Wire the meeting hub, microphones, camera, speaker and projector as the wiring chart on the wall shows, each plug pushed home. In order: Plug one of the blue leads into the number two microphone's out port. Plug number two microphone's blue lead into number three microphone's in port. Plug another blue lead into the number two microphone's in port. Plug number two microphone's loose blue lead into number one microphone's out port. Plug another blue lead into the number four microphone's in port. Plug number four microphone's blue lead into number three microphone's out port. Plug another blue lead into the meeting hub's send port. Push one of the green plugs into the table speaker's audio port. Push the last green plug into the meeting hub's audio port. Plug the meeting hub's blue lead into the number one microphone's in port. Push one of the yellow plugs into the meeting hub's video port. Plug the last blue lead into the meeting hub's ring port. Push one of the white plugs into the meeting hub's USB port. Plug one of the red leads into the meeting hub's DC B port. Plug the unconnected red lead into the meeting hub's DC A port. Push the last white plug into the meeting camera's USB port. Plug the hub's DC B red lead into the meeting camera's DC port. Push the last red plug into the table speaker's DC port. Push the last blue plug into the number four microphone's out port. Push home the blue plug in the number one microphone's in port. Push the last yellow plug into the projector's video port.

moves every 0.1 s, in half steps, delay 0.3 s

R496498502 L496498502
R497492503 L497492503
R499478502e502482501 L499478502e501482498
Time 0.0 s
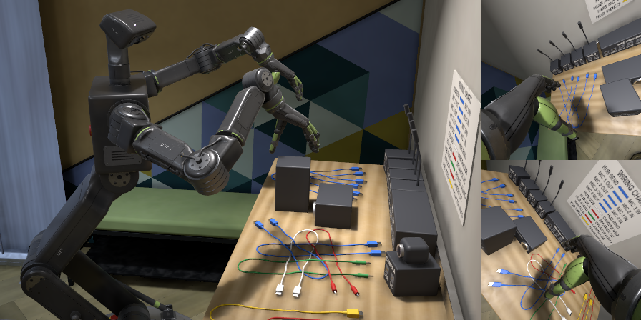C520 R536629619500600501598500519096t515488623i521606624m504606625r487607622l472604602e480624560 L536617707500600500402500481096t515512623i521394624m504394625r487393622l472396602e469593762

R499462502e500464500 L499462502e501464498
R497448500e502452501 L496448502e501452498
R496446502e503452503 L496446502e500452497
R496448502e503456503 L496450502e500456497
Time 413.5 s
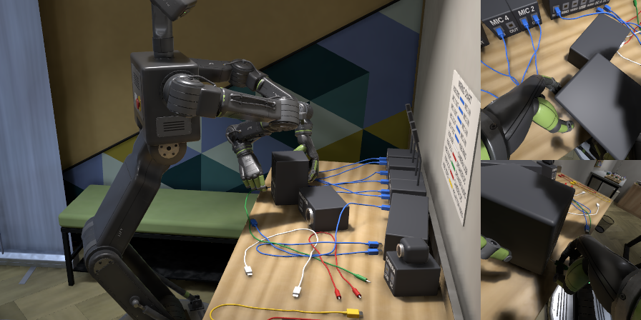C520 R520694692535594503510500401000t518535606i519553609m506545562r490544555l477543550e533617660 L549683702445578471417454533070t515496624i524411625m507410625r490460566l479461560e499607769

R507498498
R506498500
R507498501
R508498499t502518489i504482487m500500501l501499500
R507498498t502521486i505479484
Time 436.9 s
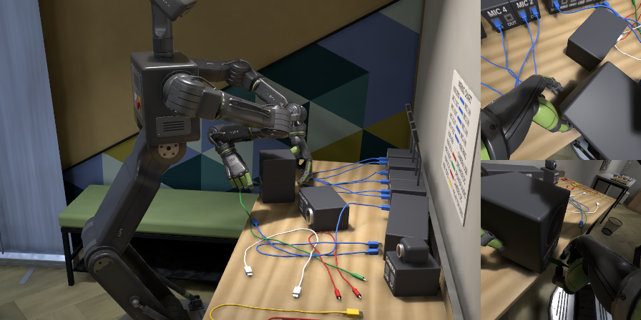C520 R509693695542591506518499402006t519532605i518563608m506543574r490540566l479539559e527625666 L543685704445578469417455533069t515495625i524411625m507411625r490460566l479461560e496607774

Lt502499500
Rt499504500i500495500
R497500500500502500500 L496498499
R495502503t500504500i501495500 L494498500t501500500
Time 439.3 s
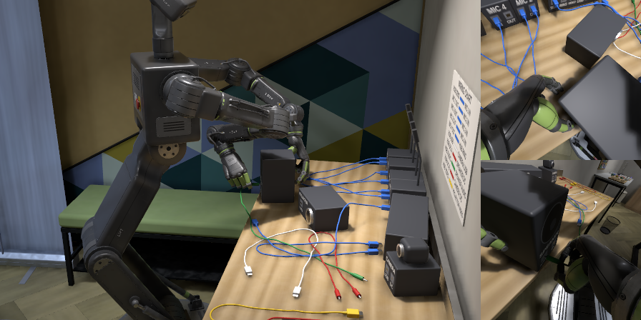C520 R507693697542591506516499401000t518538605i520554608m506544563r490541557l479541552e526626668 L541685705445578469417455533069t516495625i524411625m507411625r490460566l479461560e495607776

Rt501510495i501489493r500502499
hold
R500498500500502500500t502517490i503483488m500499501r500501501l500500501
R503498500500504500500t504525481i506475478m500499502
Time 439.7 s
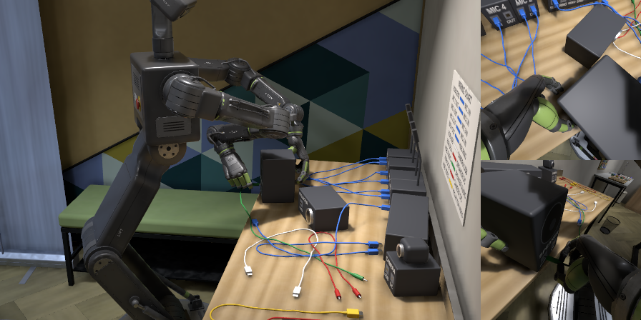C520 R507693696542591506516499401000t518538605i520554608m506545562r490541556l478542551e526626668 L541685705445578469417455533069t516495625i524411625m507411625r490460566l479461560e495607776

R504498501500506500500t505529477i507473474m500500501
R509500502500508500500i507473475r500500499
R511498502500506500500l501500499
R513494501500504500500t505524481i506476479m500500499r500501499 L498500496
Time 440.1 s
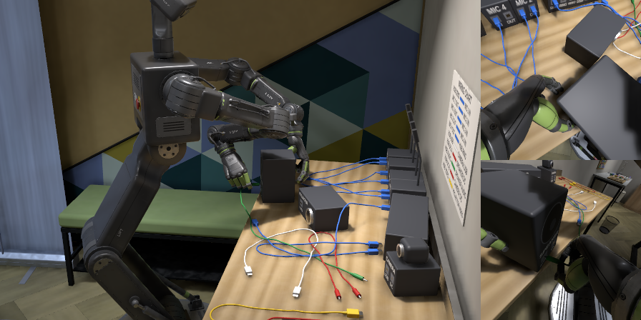C520 R508693697542591505515499401000t518539605i519553608m506545563r490543557l478542552e526626668 L541685705445578469417455533069t516495625i524411625m507411625r490460566l479461560e495607776

R518494500501504498500l500500499
R521496500501504498500t505525480i506474477 L500500497
R523496498501504498500t506525479i507474476
R523494498500504500500 L500500497
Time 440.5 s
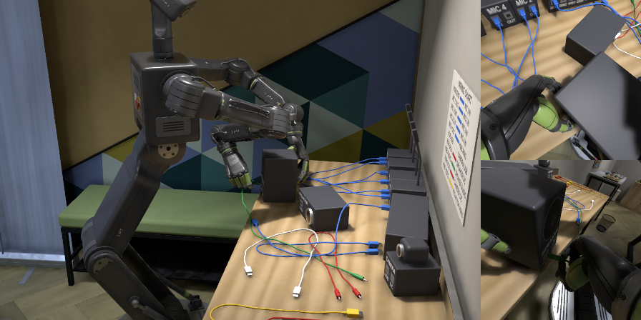C520 R509694697541591503511498401000t518544603i520550606m506545563r490543556l478542551e526626667 L541685705445578469417455533070t516495625i524411625m507411625r490460566l479461560e495607776

R523494498500504500500t507525478i507473475 Li499500500
R521496497500504500500e505502488 L495502496i499501500
R518496497501504498500 L495502496
R517496496501504498500 Li499504501
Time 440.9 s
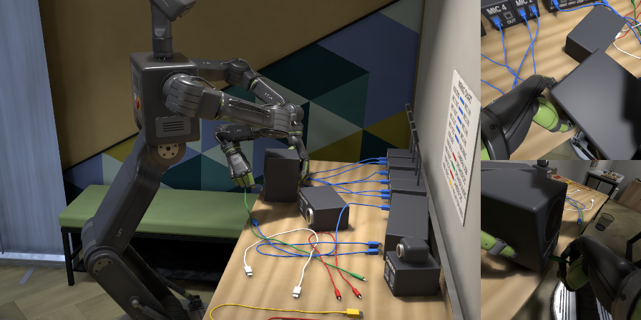C520 R512693698542591502508499400000t516544604i519551607m506545562r490543556l478542551e527625666 L541685705445578469417455533070t516495625i524410625m507411625r490460566l479461560e495607776

R518496497
R520496499500502500500t508525478 Li500506501
R520496499 Li500508501m499503501
Li500509501
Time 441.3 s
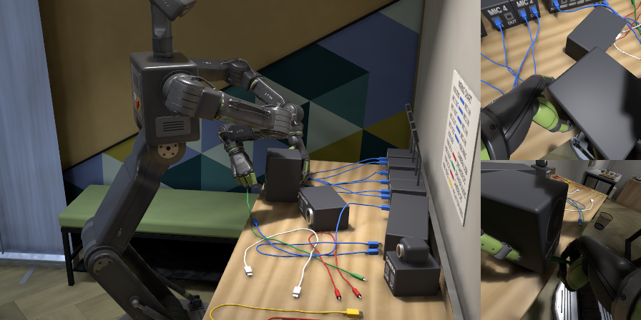C520 R514693698542591501505499400000t515544604i519550607m506545561r490543556l478542551e527625665 L541685705446578469417456533073t516496625i524407625m507409625r490460566l479461560e495607776

R514496496500502500500 Li499510501
R514496496 Li499511501m500505500
Li500512501m500506500
Li500513501
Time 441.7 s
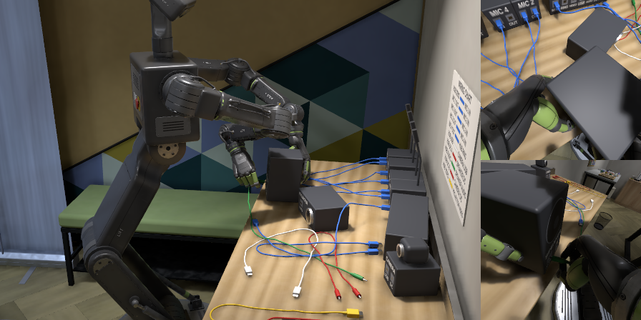C520 R515693698542591501505499400000t516544604i519551607m506545561r490543556l478542551e528625665 L542685705447578468416456533074t516496625i524405625m506408626r490460566l479461560e496607776

Li500514501m500506500
Li500515500m500506499
Lm500507499
Li500516500
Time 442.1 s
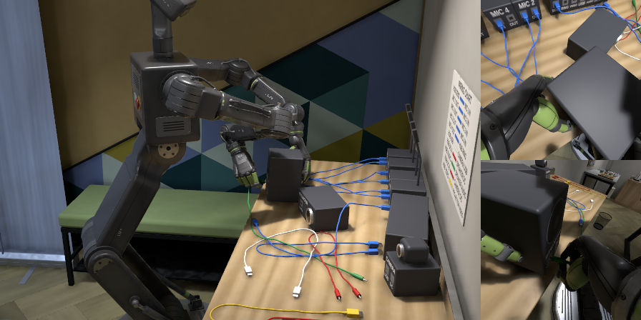C520 R516693698542591501504499400000t515544604i519550607m506545561r490543556l478542551e528625665 L542685705447579468416456532073t516496625i524406625m506408626r490460566l479461560e496607776

Ri507473474
Li500516500
R510496498 L488502495
R505498497500498500500 L492500493i500517500
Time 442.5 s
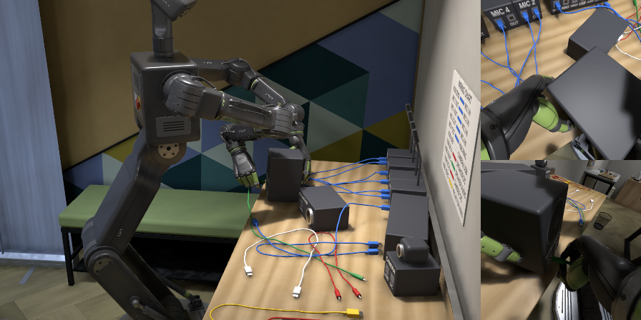C520 R516693698542591501505499400000t515544604i520550607m506545561r490543556l478542551e528625665 L543685705447579468416456532072t516496625i524408625m506410625r490460566l479461560e496607776

R500500497500496500500 L497498495
R497502497500496500500 L501496496m501504500
L501496496m501502501
R500496497500498500500 Lm500497501
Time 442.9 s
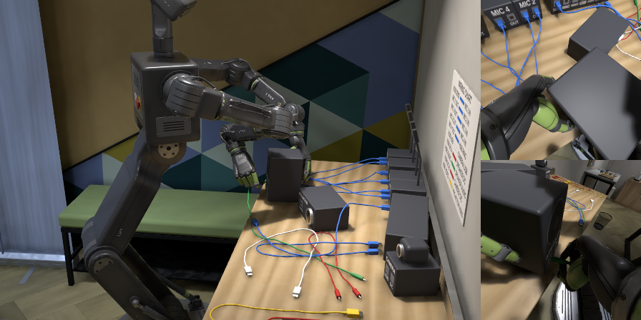C520 R515694697542591501505499400000t515544604i520550607m506545561r490543556l478542551e528625665 L543685705447578468416456532070t516496625i524410625m506412625r490460566l479461560e496607775

Li500508500m500495500
Li500506501
Li500505501
Rt507523481i506476478m500500502r500499501l500500501 L495494496i500503500
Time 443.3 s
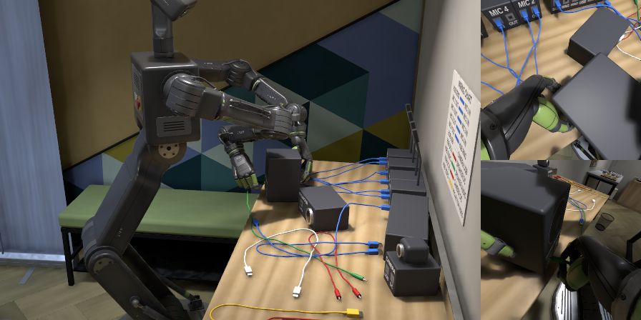C520 R515695697542591502507498400000t515544604i520550607m506545561r490543556l478542551e527626665 L544685705446578469417455533065t515496625i524417625m507415626r490460566l479461560e496608774

Rt505510493i503489490m500497504r500500503l501500503 L497492497t500499499i500502500
Rt503493501i499507499m500500508r500496506l501498506 L498488496i500502499
Rt502486503i498514501m500499511r500498505l501498507 L498482496i500501500
Rm500501512r500499503 L498480496i501500500
